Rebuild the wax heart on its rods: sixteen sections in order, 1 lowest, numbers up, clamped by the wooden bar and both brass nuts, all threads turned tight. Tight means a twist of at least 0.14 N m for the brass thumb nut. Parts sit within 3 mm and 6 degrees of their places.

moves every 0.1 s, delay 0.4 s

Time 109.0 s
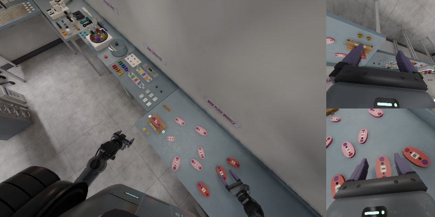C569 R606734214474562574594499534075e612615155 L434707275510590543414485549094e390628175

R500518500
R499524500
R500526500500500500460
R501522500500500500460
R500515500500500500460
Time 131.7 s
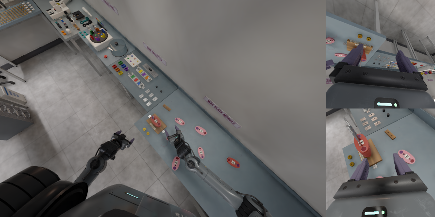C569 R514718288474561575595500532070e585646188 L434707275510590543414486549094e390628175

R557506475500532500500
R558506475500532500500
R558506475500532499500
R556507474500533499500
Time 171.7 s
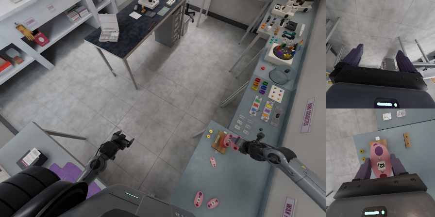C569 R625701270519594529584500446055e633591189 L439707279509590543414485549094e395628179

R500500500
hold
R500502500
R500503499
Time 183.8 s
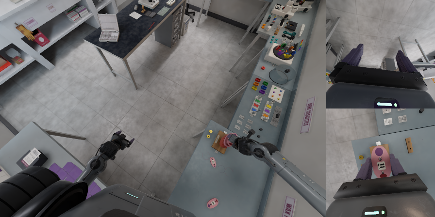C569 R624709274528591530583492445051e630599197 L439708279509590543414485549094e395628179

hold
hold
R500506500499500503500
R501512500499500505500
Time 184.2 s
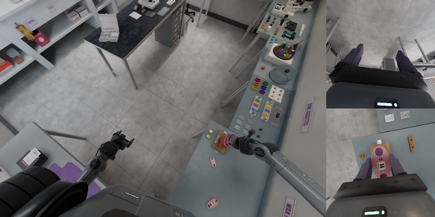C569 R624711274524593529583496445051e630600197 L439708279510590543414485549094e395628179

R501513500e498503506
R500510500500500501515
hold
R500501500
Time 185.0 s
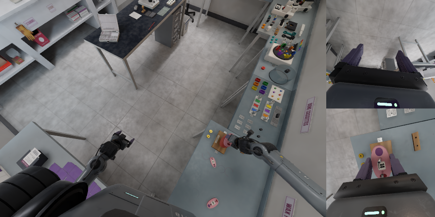C569 R625716275519594529583500445058e629601199 L439708279509590543414485549094e395628179

R494475491
R492464482500502500500
R488459472500503500500
R485466458500505500500
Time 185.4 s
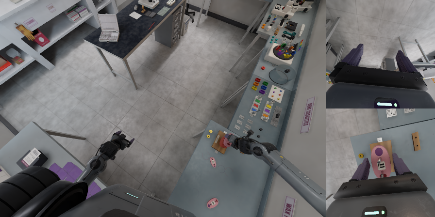C569 R624716274519594529584500445066e629601199 L439708279509590543414485549094e395628179

R483476448500507500496
R482486441499509500500
R482493439499510501500
R482501439500510501500
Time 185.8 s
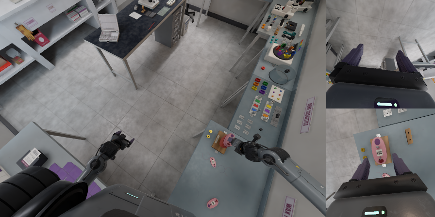C569 R620700265520594529582500442066e633593190 L439708279510590543414485549094e395628179

R482508439500509500500
R482515441500509500500
R483521444500509500500
R484526446500508500500
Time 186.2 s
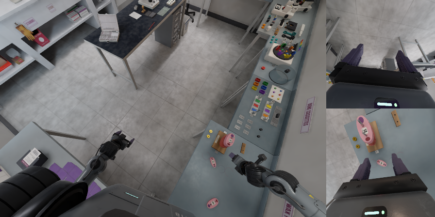C569 R612694239523594525573500432062e633583173 L439708279510590543414485549094e395628179

R484530448501508500500
R484534449501508500500
R484537451500508500500e495539510
R485539454500508500500
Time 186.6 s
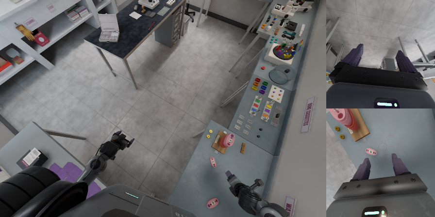C569 R604702213527594521563500422062e632578165 L439708279510590543414485549094e395628179

R486539457501507499500
R485538457500506500500
R486535462500506500500
R491526472500505500500
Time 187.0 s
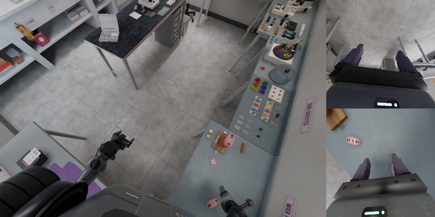C569 R597717191529594518553500415062e630591166 L439708279509590543414485549094e395628179

R494517481500503500500
R498508491
hold
hold
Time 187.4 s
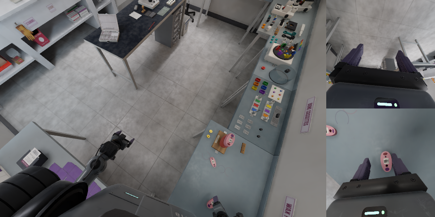C569 R591733173530594516545500411062e624609168 L439708279509590543414485549094e395628179

hold
R500500500
R500505500
R500514500
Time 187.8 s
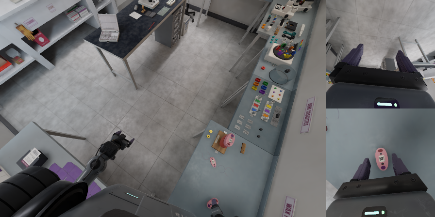C569 R590736170531594515544500410062e621614168 L439708279509590543414485549094e395628179

R500521501
R499525501
R500523500500501500460
R500518500500501500460
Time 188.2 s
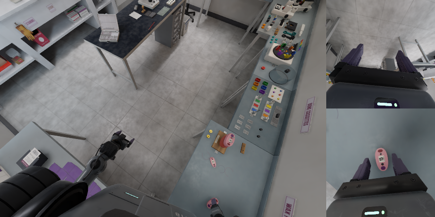C569 R590738170531594515544500410062e620614168 L439708279510590543414485549094e395628179

R500511499499500500460
hold
R499501501500500500460
R500501500500500500490
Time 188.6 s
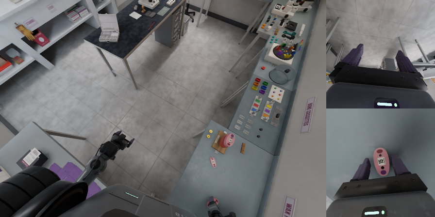C569 R590748170531594515543501410062e617621169 L439708279509590543414485549094e395628179

R500501500500500500490e500502504
R500501500500500500490
hold
hold
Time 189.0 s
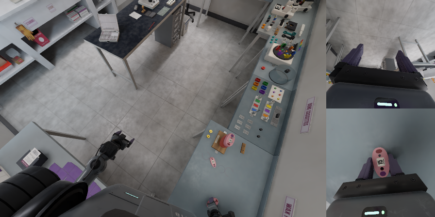C569 R590750170531594515543500410044e615623170 L439708279510590543414485549094e395628179

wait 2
R500491501
R500480501
R501470500
R500465499
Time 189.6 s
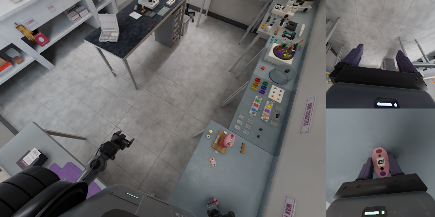C569 R590750170531594515543500410044e616623171 L439708279510590543414485549094e395628179

R500470499
R500479500
R500490501
R500497500
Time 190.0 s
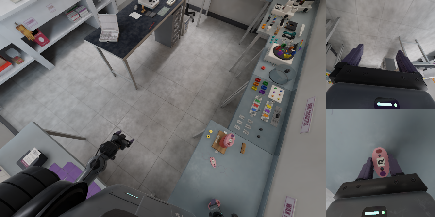C569 R590742170531594514543500410044e619617169 L439707279510590543414485549094e395628179

hold
hold
hold
B506501497
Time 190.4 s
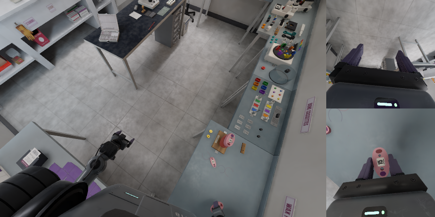C569 R590732170531594515543500410044e622611168 L439707279510590543414485549094e395628179

B516503492
B528505487
B538507482
B547509478
B554510474
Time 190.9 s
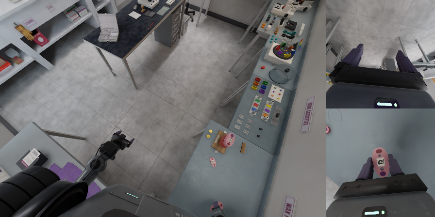C569 R590732170531594514543500410044e622611168 L439708279510590543414485549094e395628179

B559511472
B562511470
B564511470
B563511470
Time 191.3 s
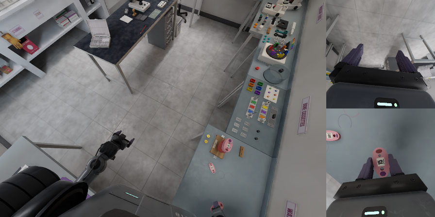C568 R591724177531594515544500410044e624603174 L440699286509590543414485549094e396620182

B560510471
B555509473
B548509477
B539508481
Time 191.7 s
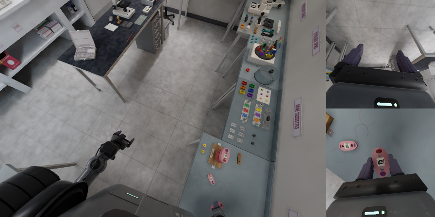C568 R587724172531594515543500410044e620604167 L437700282510590543414485550094e393620178

B529506486
B519503491
hold
hold
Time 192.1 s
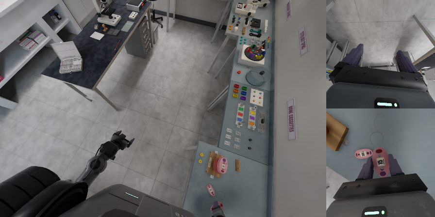C569 R589726171531594515543500410044e621606166 L439702281510590543414485550094e394622178

hold
hold
hold
hold
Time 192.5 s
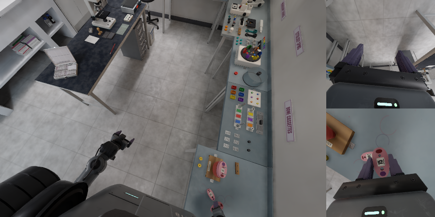C569 R584727170531594515544500410044e617606168 L433702279509590543414485548094e389623178

R500500500
hold
hold
hold
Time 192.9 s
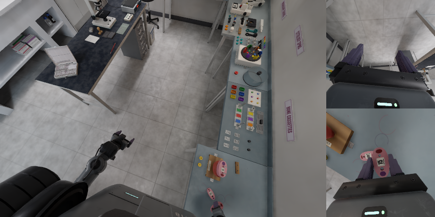C569 R584727170531594515544500410044e617606168 L433702278509590543414485549094e389623178

R501496503500506500500
R502491507500514500500
R504486512500522500500
R504483514500527500500
R504482515500529500500
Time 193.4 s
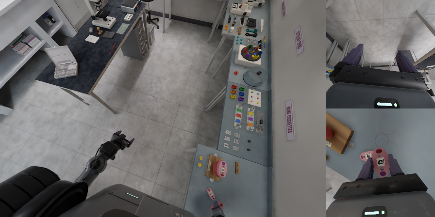C569 R584727170531594515544500410044e617606168 L433702278509590543414485549094e389623178

R503482515500529500500
R503483513500526501500
R502486511499523501500
R502487510499522500500
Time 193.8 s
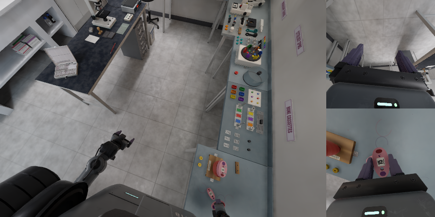C569 R585722174534594505514500401044e620600167 L433702278509590543414485549094e389623178

R502486511500523500500
R502486510499524500500
R502486510499524500500
R502484513499527500500
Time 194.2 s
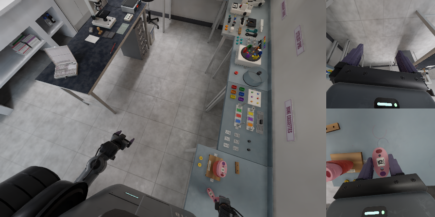C569 R587714181533594492475500403044e623592167 L433703278509590543414485549094e389623178

R502481515499531500500
R502480516499533500500
R502480516499533500500
R502480517499533500500
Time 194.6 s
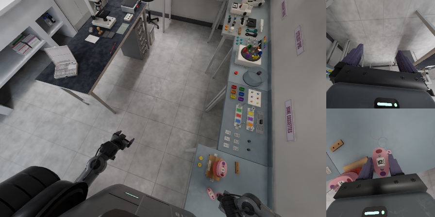C569 R588708186528594481443501418044e623593170 L433702278509590543414485549094e389623178

R502481520499533500500
R503487529500533500500
R505495538500533500500e502501516
R506503546500529500500e502505526
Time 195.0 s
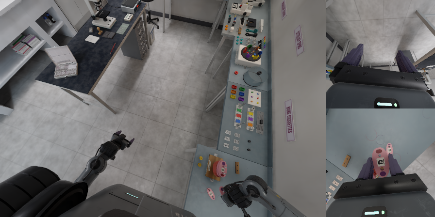C569 R589699193516594470412500453044e624593174 L433702278509590543414485549094e389623178

R508509549500524500500e500508531
R507510540500518500500e499507527
R505507527500512500500e500502518
R502504513501506500500e500500510
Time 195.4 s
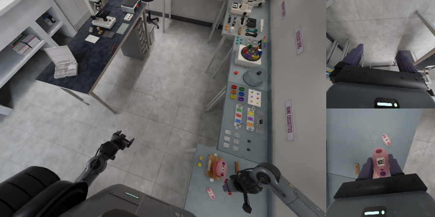C569 R590693205499594466400500502044e625591178 L433702278509590543414485549094e389623178

hold
hold
hold
hold
